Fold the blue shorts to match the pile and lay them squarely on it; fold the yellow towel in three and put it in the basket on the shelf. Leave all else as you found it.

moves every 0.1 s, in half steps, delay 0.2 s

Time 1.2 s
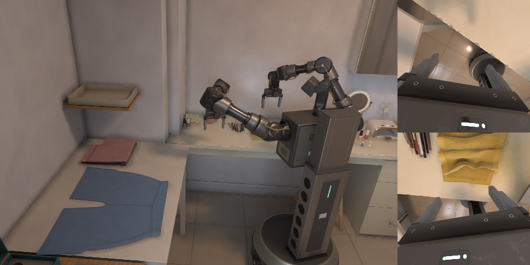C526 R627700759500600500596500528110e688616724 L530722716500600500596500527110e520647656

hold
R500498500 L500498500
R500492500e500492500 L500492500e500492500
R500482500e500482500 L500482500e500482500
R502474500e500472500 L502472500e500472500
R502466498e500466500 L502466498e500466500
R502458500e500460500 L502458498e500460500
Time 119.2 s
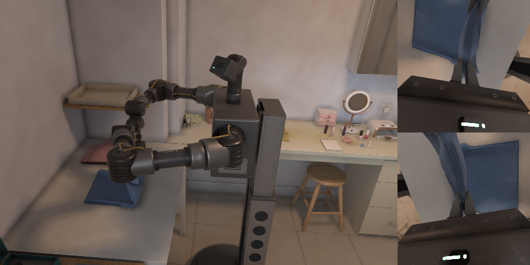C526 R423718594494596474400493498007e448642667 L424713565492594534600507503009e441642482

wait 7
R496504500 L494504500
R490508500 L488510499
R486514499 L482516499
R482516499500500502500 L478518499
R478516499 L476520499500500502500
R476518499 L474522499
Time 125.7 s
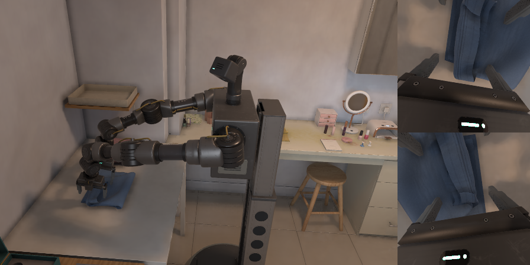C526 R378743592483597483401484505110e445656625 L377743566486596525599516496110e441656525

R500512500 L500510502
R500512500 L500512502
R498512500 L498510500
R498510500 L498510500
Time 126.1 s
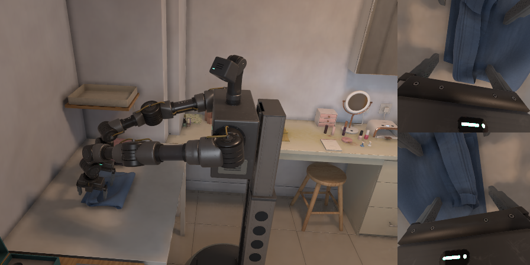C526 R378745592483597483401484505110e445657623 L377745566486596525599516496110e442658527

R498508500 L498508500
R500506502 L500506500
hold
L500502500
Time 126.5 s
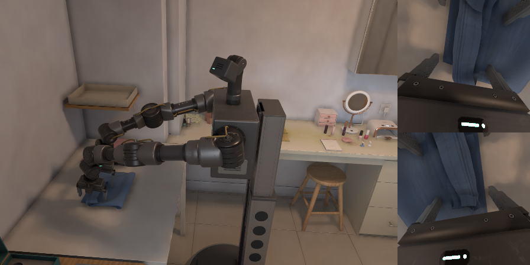C526 R378747592483597483401484505110e446659621 L376747566486596525599516496110e443660529

hold
hold
R492500500502500502500 L492498500500500502500
R482498501502500504500 L484498501500500504500
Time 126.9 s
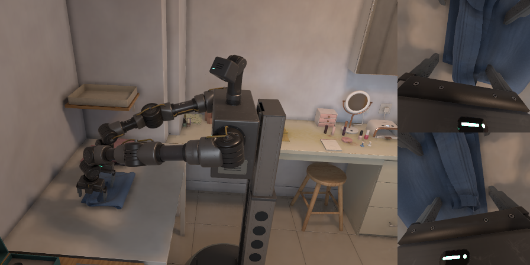C526 R378747592483597483401484505110e446659621 L376747566486596525599516496110e443660530

R478496501500500506500 L478496501500500506500
R476494501500500508500 L476496501500500508500
R476494503502500508500 L476494503500500510500e502500502
R476494501502500510500e500498500 L478494503502500510500e498498494
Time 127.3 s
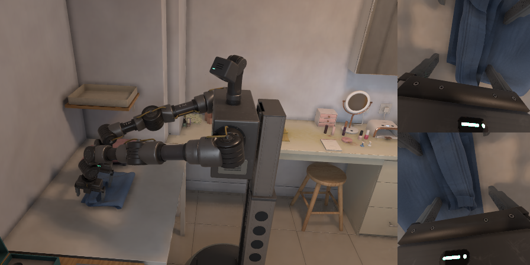C526 R374746592480597483402480505110e447661616 L373746566483595525598519496110e445662534

R478494501502500510500e495494516 L476494501502500510500e495492490
R480494501499500512500e493494524 L478494501501500512500e495496486
R480496501499500512500e495496526 L480494503499500514500e493494482
R480494503499500514500e490498532 L480494501501498514500
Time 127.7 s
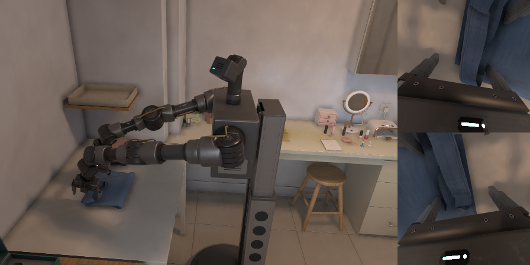C526 R370745592473595484404474504110e447660617 L368745567476594525596526496110e444661532

R480494501501500514500e494496534 L480494501501500514500
R480492501501500514500 L480492501501500514500
R480492501501500514500 L480492501499500514500
R478492501499500514500 L480492501501500514500
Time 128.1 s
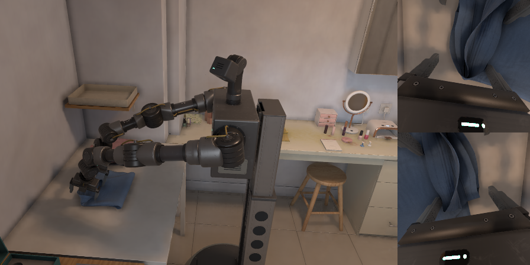C526 R366744593464592484407465504110e445659624 L364744567467591525593535496110e442660526

R480494501499500516500 L480492501501500514500
R480494499501500516500 L480492501501500514500
R480492501501500514500 L480492501501500514500
R480492501499500514500 L480494503501500514500
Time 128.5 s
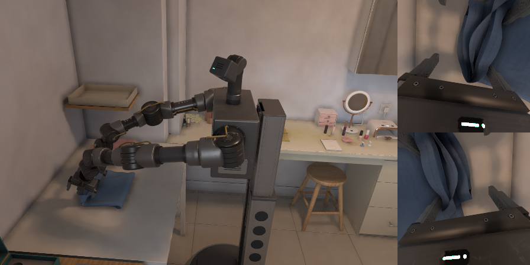C526 R361742593455588485411455504110e445659629 L360742567458587526590544497110e441659522

R480494501499500514500 L480494501501500514500
R482494501499500514500 L480494501499500514500
R482494503501500514500 L482494501499500514500
R482494503501500514500 L484496501501500514500
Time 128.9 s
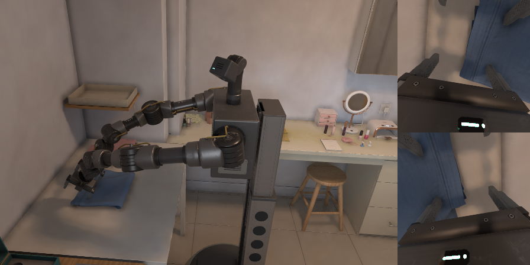C526 R357741593447583485415447504110e445660632 L356741567450582526585553497110e441660520

R482496501501500514500 L482494501501500514500
R482496501499500512500 L482494501501500512500
R484496501499500512500 L484494501499500512500
R484494501499500512500 L484496501499500512500
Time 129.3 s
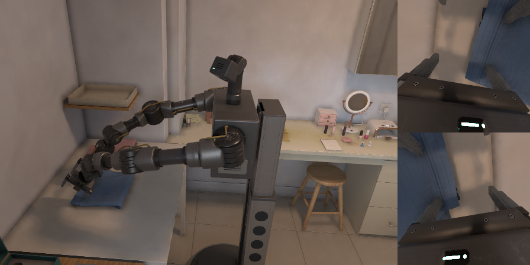C526 R354740593440578485421439504110e445661633 L353740568442577526580560497110e441661518

R486496501501500512500 L486496501502500510500
R486496499502500510500 L488496501502500510500
L492498500
hold
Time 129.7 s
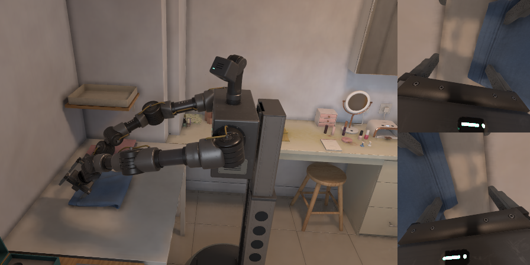C526 R351739594434573486425433504110e445662634 L350739568437573527575566497110e441662518

hold
hold
R508486504500500500460 L510488500500500500460
R515474511500500500460 L520476499500500500460
R521472515500500500460 L526472497500500500460
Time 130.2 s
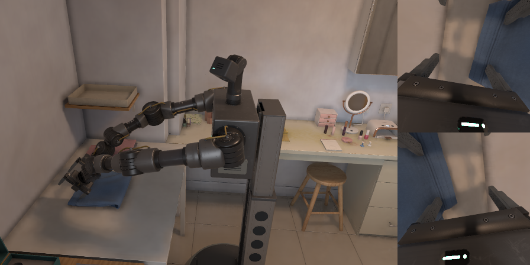C526 R351739594433573486426433504110e445661635 L349739568436572527574567497110e441662516

R525482515500500496460 L528478497500500498460
R527490519500500492460 L530488499500500492460
R525496521501502488460 L530496499501500488460
R527502523501502486460 L532502500501500484460
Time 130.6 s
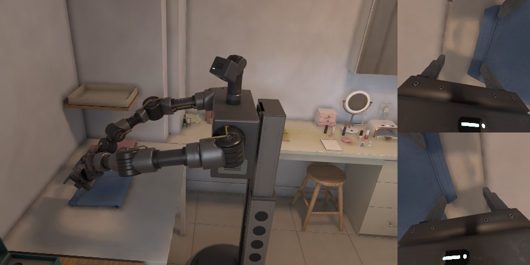C526 R355734597434574486425434503071e445656644 L355734568437573527575566497070e439656509

R529502525503500484460 L534502500499500482460
R529502529503500484473 L534502500499502482500
R531504530501502482500 L534504502499502480500
R528506533501502482500 L532504500499500480500
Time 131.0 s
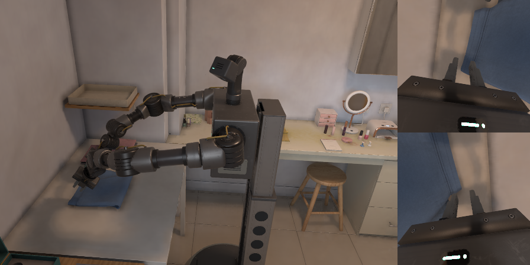C526 R361734601442580487419442503014e445654649 L361734567445579526582558497012e439654507

R528508531503502482500 L534506502501500480500
R528510533503502482500 L534508500501500480500e498490506
R528510531503502480500 L534510500499500480500
R526510531503500480500 L532510500499500480500
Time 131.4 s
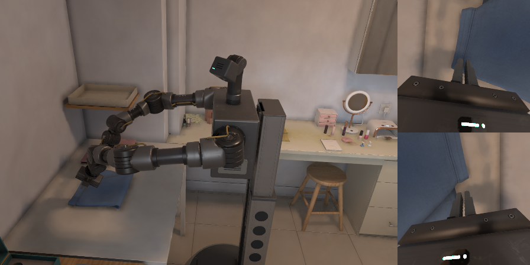C526 R367736608452587489412452504007e445652652 L368735568457586527589546497007e439653507

R525512529503500482500 L532512502499502480500
R523512527501502484500 L530512499501500480500
R523514525501502484500 L530512499501500482500
R523514523503502484500 L528512497499500484500
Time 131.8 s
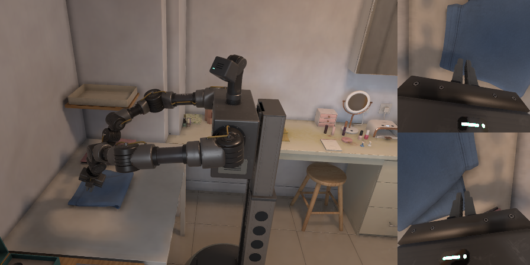C526 R372738614463593491407463504007e445652653 L375737568469591527594533496007e439652510

R521514519503500486500 L528512499499502484500
R519522517 L526518499
R515530515500500496500 L524526499500500494500
R513536513 L520532497
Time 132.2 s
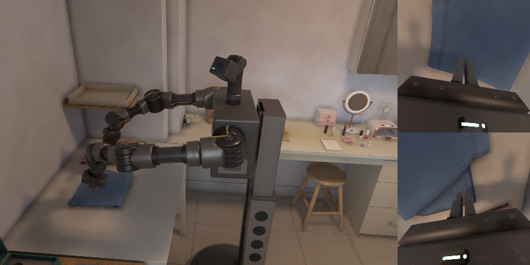C526 R376741619473596492404473504007e445653653 L380740567480594527597522496007e439653511

R512534509 L516530499
R508524506 L510520498
hold
hold
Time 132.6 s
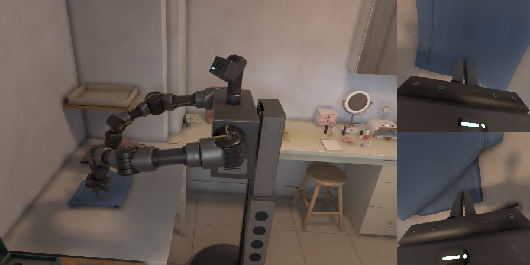C526 R379748621474596492404474504007e446657654 L384746567481595527598520496007e439657510

hold
L500500500
R500500500 L500502500
R500502500
R498504500 L500504502
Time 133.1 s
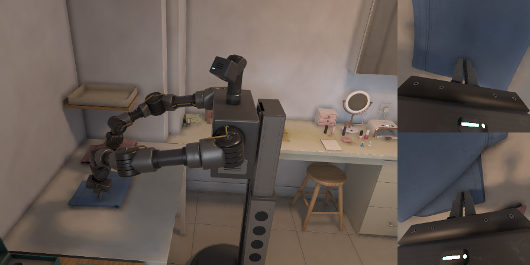C526 R379748621474596492404474504007e446657654 L384747567481595527598521496007e439657510

R498504498
R498504498 L500504502
R500504500 L500504500
R500504500 L500504502
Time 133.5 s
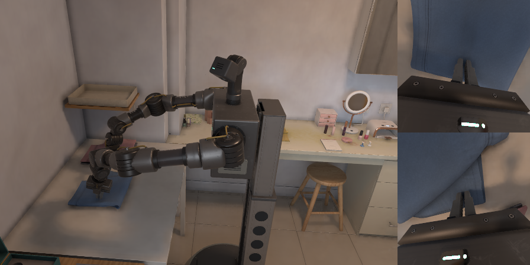C526 R379749621474596492404474504007e446657654 L384747567481595527598521496007e439658510

R500504500 L498504502
R498504500
R498504500 L500504500
L500504500
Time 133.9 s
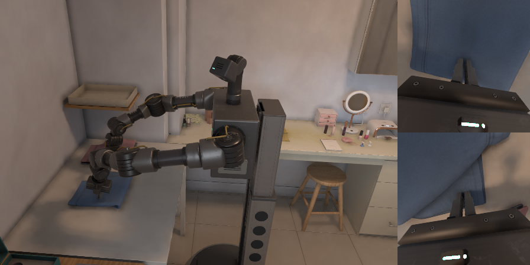C526 R378750621474596492404474504007e446658653 L384748568481595527598521496007e440658511

R500504498 L500504500
hold
R500504500 L500504500
hold
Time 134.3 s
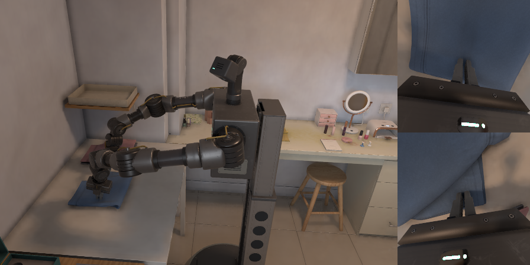C526 R378751621474596492404474504006e446658652 L384749568481595527598521496007e440659512

hold
hold
R498504500
L498502502
hold
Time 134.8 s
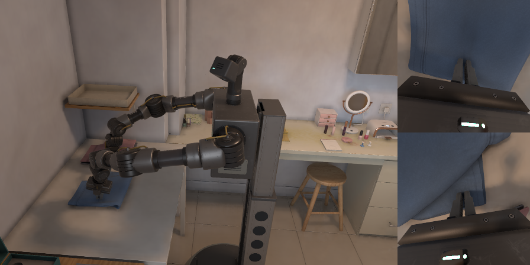C526 R378751621474596492404474504007e446659652 L384749568481595527598521496007e440659512

hold
L500502500
L500504500
R504504498 L502504500
R510506498 L508504500
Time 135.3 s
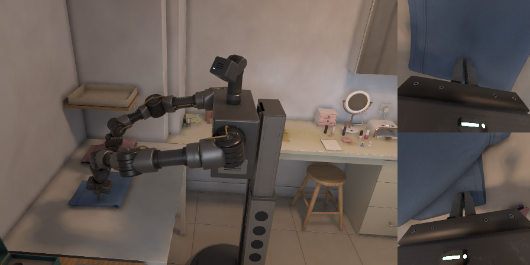C526 R378751621474596492404474504007e446659652 L384749568481595527598521496007e440659512

R518506499 L518504501
R526506499 L526504499
R532508498 L530506499
R534510498 L534508500
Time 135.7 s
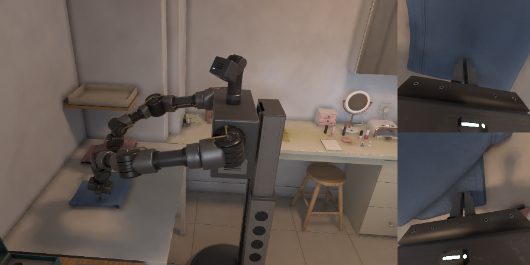C526 R381751621473596492404473504006e447658656 L387750568481594527598521496006e440659509

R538512498 L538508500
R542514498 L540508498
R544514498 L542510498
R544516498 L542512500
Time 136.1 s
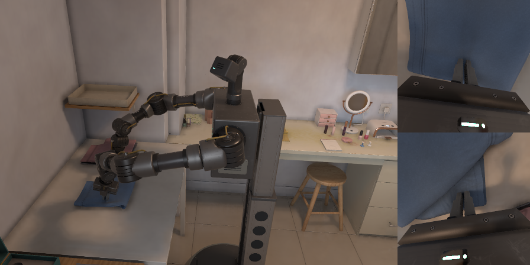C526 R387751620473596492404473504006e448659662 L394750568480594527598521496006e440660503

R544518500 L542512498
R544518500 L542512498
R542518500 L538514498
R538520500 L534514500
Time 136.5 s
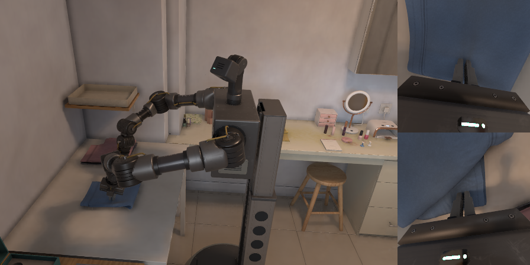C526 R395751620472596492404472504005e450659667 L401750567480594527598522496006e440661498

R532518502 L530514497
R528518501 L526514497
R520518501 L520514499
R514518501
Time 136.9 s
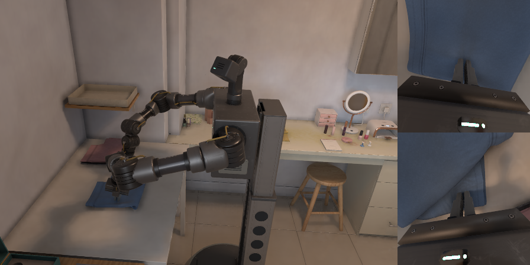C526 R401751619472596492404472504005e452659671 L407750567480594527598522496006e441661495

hold
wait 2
R508516502 L506512498
R510512502 L508508498
R514510503 L512506499
